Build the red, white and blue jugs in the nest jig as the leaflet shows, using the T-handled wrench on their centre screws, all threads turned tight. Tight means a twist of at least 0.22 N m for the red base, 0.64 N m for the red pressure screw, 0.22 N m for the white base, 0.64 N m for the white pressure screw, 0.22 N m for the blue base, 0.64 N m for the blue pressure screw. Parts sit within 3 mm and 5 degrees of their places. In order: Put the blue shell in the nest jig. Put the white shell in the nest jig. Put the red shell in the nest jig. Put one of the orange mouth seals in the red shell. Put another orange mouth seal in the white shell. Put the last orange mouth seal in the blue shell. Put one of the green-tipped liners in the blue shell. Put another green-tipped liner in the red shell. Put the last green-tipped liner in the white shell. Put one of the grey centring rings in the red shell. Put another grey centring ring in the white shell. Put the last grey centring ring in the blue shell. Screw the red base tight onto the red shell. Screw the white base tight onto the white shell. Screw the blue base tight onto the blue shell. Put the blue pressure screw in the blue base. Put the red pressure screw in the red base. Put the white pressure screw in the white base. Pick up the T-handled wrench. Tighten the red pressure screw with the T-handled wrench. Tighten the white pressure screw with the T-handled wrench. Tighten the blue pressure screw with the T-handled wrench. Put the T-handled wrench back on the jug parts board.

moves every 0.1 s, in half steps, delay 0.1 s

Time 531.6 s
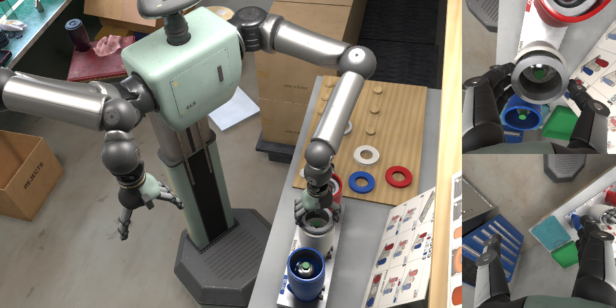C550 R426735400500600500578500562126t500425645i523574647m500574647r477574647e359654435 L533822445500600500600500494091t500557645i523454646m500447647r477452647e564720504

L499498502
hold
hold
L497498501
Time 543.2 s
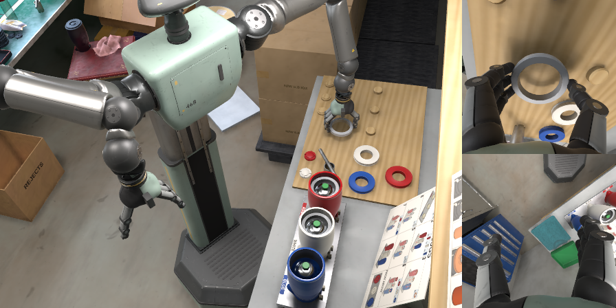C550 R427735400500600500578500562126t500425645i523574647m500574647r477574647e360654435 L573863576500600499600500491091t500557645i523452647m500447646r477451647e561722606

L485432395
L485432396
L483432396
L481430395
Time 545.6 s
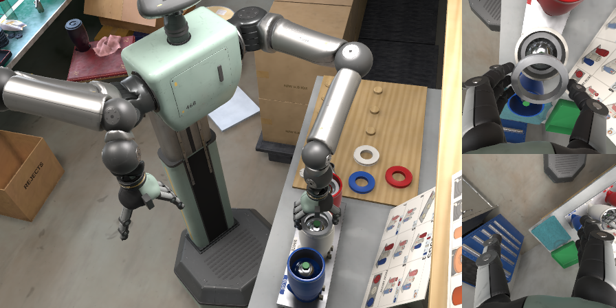C550 R426735399500600500578500562126t500425645i523574647m500574647r477574647e359654435 L529815432499600501600501491091t500557645i523452647m500447646r477451647e554714491

L465516411
L474516429
L479514447
L487512469
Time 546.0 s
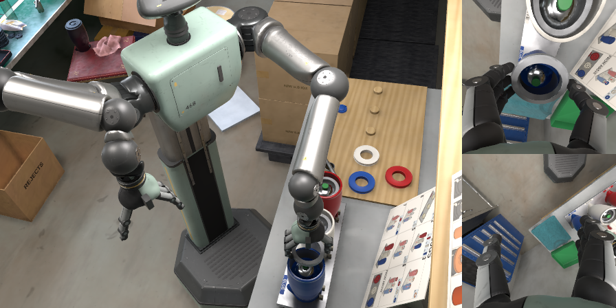C550 R426735399500600500578500562126t500425645i523574647m500574647r477574647e359654435 L521819413499600501600501491091t500557645i523452647m500447646r477451647e537719478

L494510486
L497506495
hold
hold
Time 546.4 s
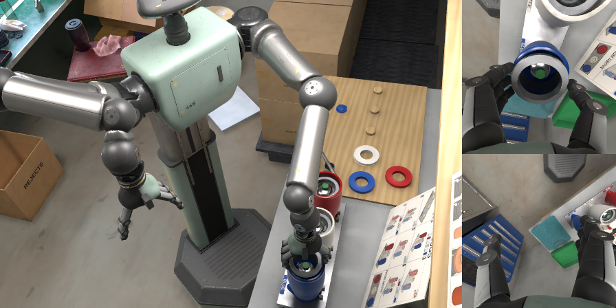C550 R426735400500600500578500562126t500425645i523574647m500574647r477574647e360654435 L520821409500600500600500491091t500557645i523452647m500447646r477451647e534720476

hold
hold
L501496504
L502496507
L502498507
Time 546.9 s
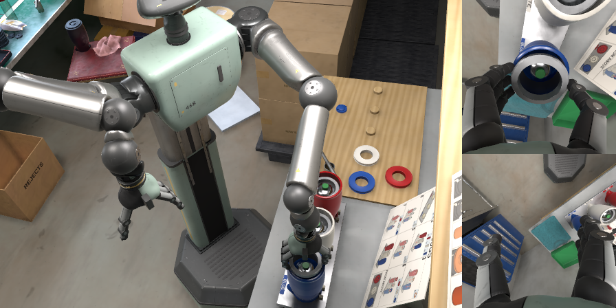C550 R426735399500600500578500562126t500425645i523574647m500574647r477574647e359654435 L520821409500600500600500491091t500557645i523452647m500447646r477451647e535720476

hold
hold
L501498504
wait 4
L501500504
L501504504
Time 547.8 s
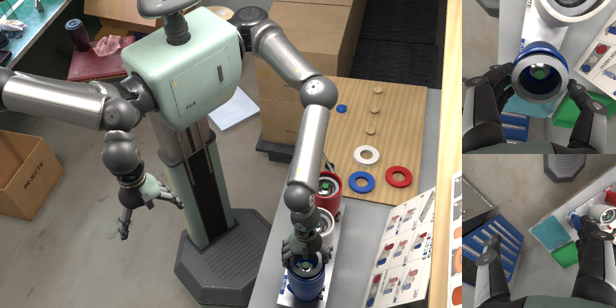C550 R426735400500600500578500562126t500425645i523574647m500574647r477574647e359654435 L520821409500600500600500491091t500557645i523452647m500447646r477451647e535720477

L501508504
L499510504
L501508503
L501508503
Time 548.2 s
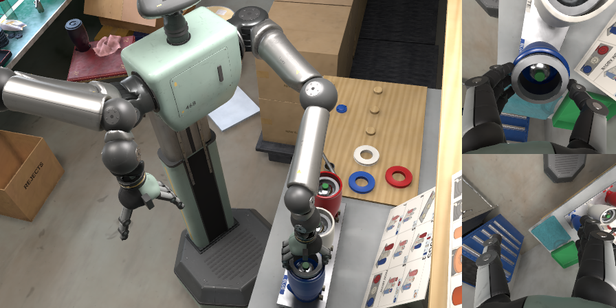C550 R426735400500600500578500562126t500425645i523574647m500574647r477574647e359654435 L520824409500600500600500491091t500557645i523452647m500447646r477451647e535722476

L501506504
hold
L501498504
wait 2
L499498504
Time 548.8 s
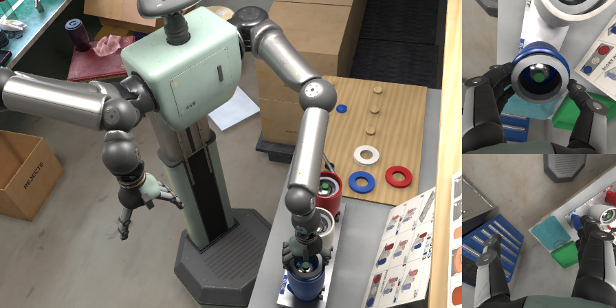C550 R426735400500600500578500562126t500425645i523574647m500574647r477574647e360654435 L520824409499600500600501491091t500557645i523452647m500447646r477451647e534722476

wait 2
Lt500493501i500503500m500505500r500503500
L501496504t500501500i500501500m500500501r500500501
Li500499500m500499500r500499500
Li500499500r500499500
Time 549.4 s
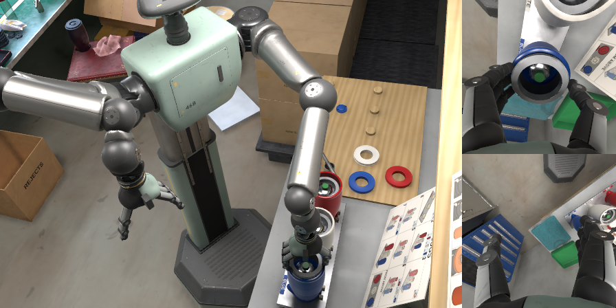C550 R426735400500600500578500562126t500425645i523574647m500574647r477574647e359654435 L520824409500600500600500491095t500558645i523452647m500446647r477450647e535722476

Lt500501500i500499500m500499500r500499500
Li500498500m500499500r500498500
Lt500505500i500494500m500495500r500495500
Lt500506500i500490500m500493500r500491500
